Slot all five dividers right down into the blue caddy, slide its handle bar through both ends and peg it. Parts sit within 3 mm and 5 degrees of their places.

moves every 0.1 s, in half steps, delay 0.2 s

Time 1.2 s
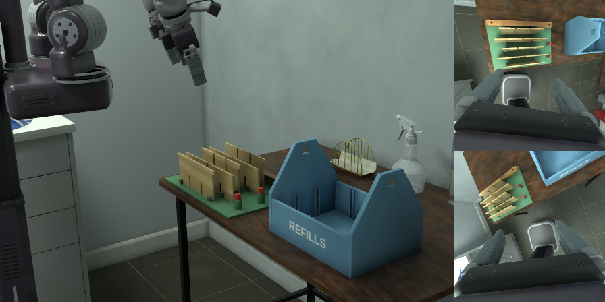C518 R480562604521590537533530410094e424458591 L460571711537592484529472408094e403467696

R498470499e512462497 L498470499e507466505
L498486499e505482504
hold
hold
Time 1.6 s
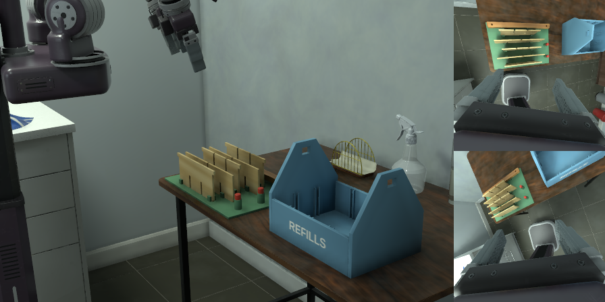C518 R479555604521590538533530410094e425449591 L460564711537592484529472408094e403458697

hold
hold
B502499501
B509494505
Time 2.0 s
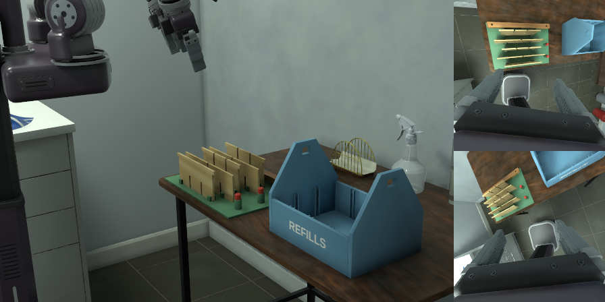C518 R480555604521590537533530410094e426449591 L461565711537592484529472408094e404458697

B521487512
B532480518
B542474523
B549469527
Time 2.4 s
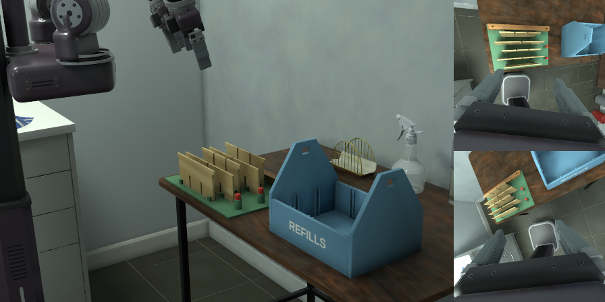C518 R484554605521590538535529411094e431449591 L463564712538591484531472409094e407458696

B554467529
B554467530
B553468530
B548470527
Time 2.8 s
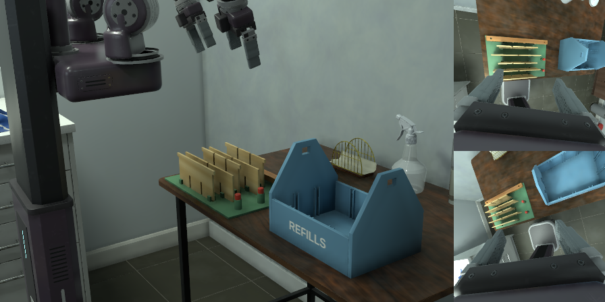C518 R513555611517590539541530414094e457449592 L483564715538592488538472412094e425458696

B541474523
B532480518
B521487511
B509495505
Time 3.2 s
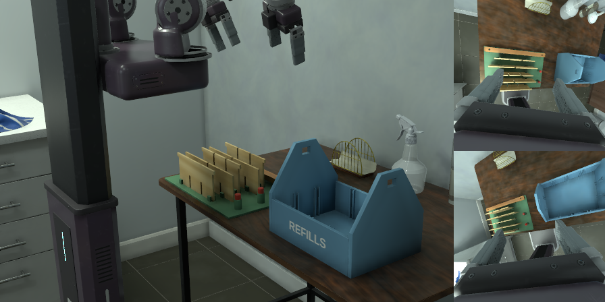C518 R537555619514590541548530417094e483449596 L499565720539592490545472415094e443458696

hold
hold
hold
hold
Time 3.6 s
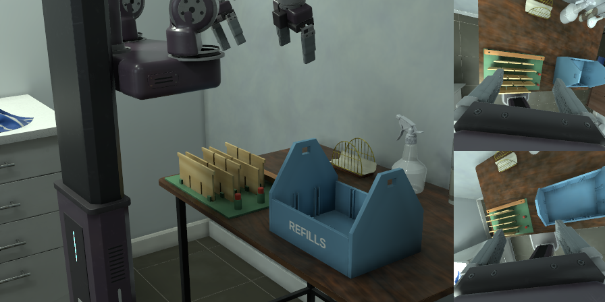C518 R540555620513590541549530418094e489448597 L501564722539592491546472416094e447457697

hold
hold
hold
hold
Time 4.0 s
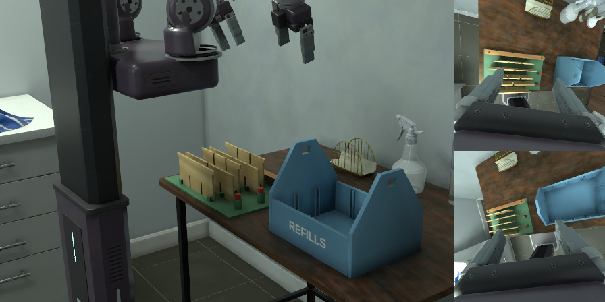C518 R541555620513590541549530418094e490449597 L502565722539592491546472415094e448458697

R492508509501494498500 L482498506
R490520524503488497493 L468498514
R485538546505480493500 L446500529
R480552563506472492495 L426500540
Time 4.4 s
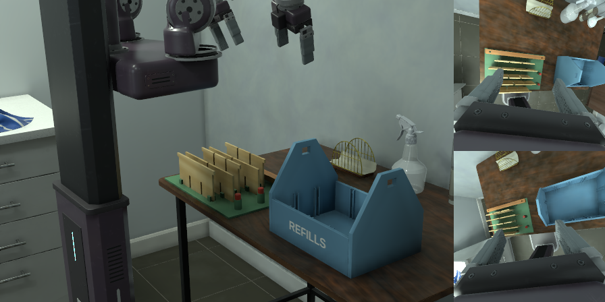C518 R540556622513590541552530420094e491449597 L499564723539592491546472415094e448458697

R473562573508466491500e557534524 L412500547
R470564574509464489494e562542533 L405500549e477500508
R472564575509464489500 L408500548
R473564573509464489495 L414500544
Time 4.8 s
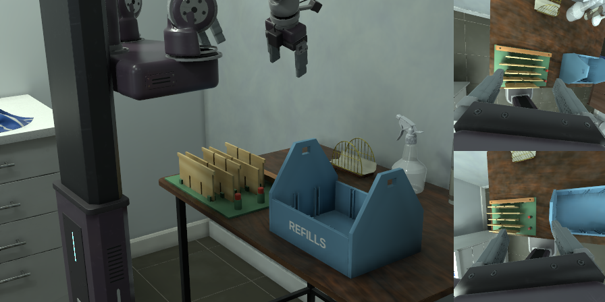C518 R536568635508588548568530434075e500454601 L484564731540591491545472415094e441457700

R473566573511464489500 L434500533
R472566575511464489494 L456500521
R472564575511464489500 L478500510
R473564573511466489495
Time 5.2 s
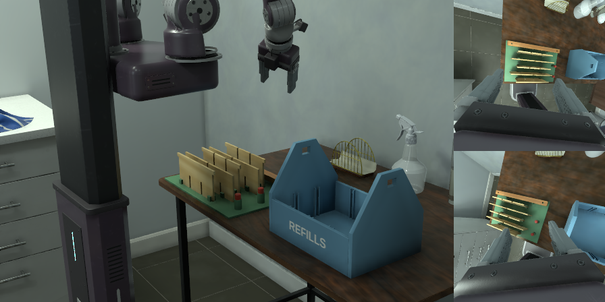C518 R530583652501584554585528456064e510466610 L468564739540591491545472416094e433458704

R474566571509466489500
R473566573509464489494
R471564573511464489500
R471564573511464489495
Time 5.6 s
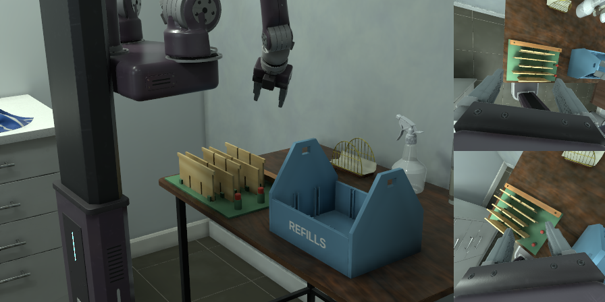C518 R525597668492581558595523481053e515481622 L467565740539592491546472415094e433458704

R471564573511464489500
R474566571509464489494
R474566571509464489500
R474564571508464491495
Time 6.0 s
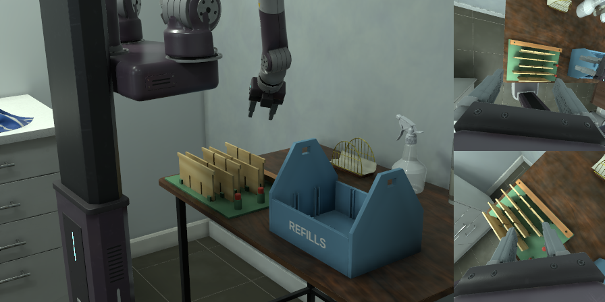C518 R519611684482578559598516508042e517497634 L467565741539592491546473415094e433458704

R474564571511466489500
R472564571511466489494
R473562569511466489500
R477558564508468491500
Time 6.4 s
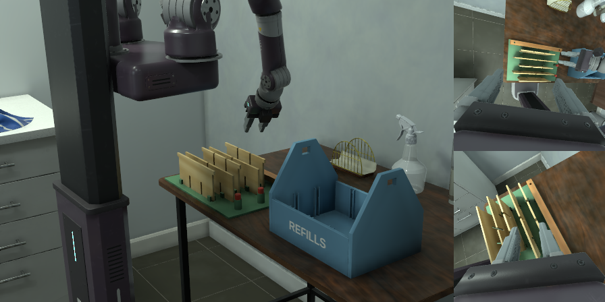C518 R514626699472577558594508534031e517514646 L467565741539592491546473415094e433458704

R481544549508476492500
R489528530504484495500
R495512513503492497500
R498502504
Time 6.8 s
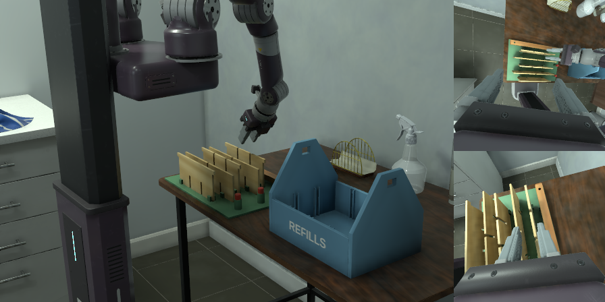C518 R509637712465576555585501552032e515529654 L467565741539592491546472415094e433458704

hold
hold
hold
hold
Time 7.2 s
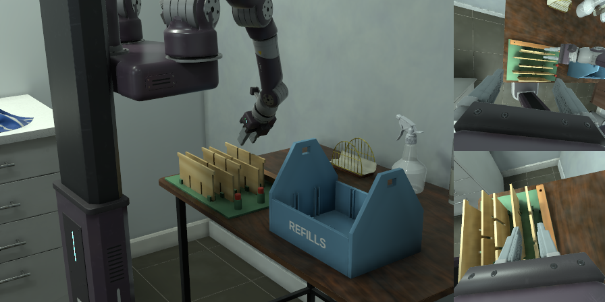C518 R509638713464575555584500554032e515532655 L467565741539592491546472415094e433458704

R500498496 L500496496
L501496494
hold
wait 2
R499512502
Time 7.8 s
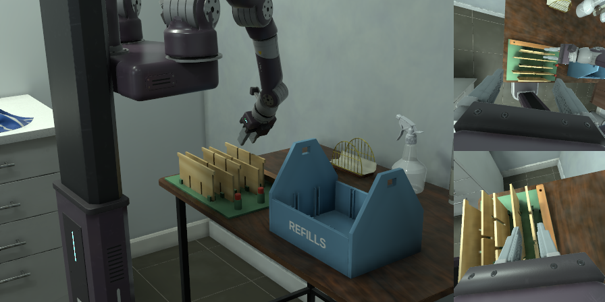C518 R509638713464575555584500554032e515532655 L467564740539592491546472415094e433458704

R497528507
R492546514
R488556519
R486554518
R488544517
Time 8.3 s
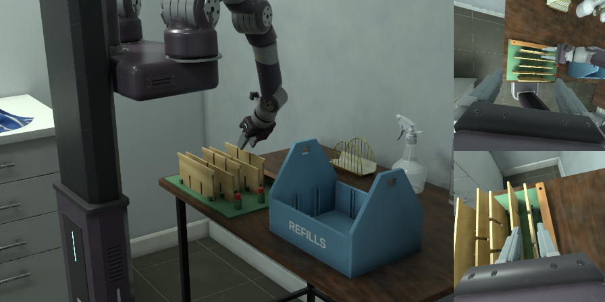C518 R508644715464575555584500554032e514538656 L467564740539592491546472415094e433458704

R491532511
R493520506501500498500
R497508503
hold
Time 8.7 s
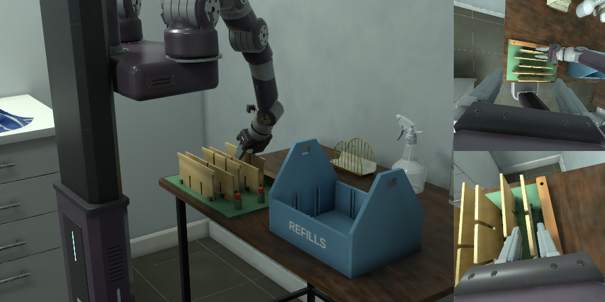C518 R506654719464575555584501555032e512549657 L467564740539592491546472415094e433458704

hold
R499498497500500500469
hold
hold
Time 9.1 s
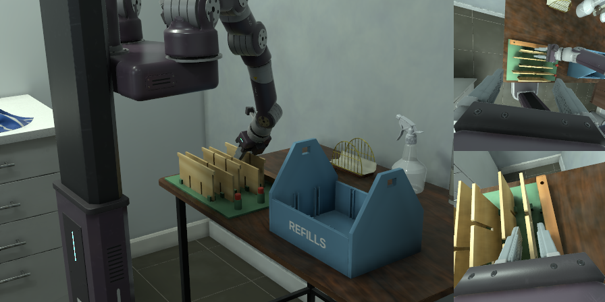C518 R505655719464576555584500554032e511551657 L467564740539592491546472415094e433458704

hold
hold
hold
R501482494
R505462489
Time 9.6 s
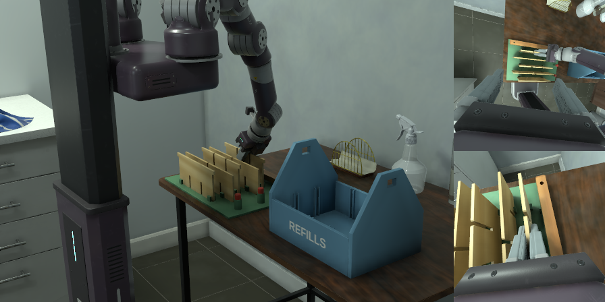C518 R505655719465576555584500554010e511551657 L467564740539592491546472415094e433458704

R510430481
R518408468
R526398459
R530400450499500502500
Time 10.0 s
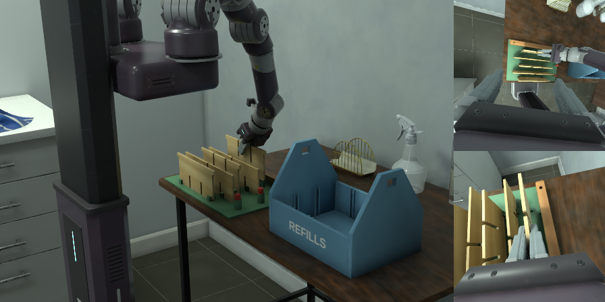C518 R507645717465576555584499554010e512542657 L467564740539592491546472415094e433458704

R534406441499506502500
R539412434499512502500
R543418429500518500500
R545424426500524500500
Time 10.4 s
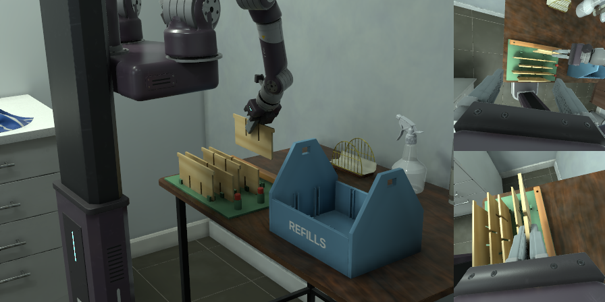C518 R514625706467576556586500551010e517521651 L467564740539592491546472415094e433458704

R545426421499530502500
R545428419499532502500
R547430420500532500500
R550432419500532500500
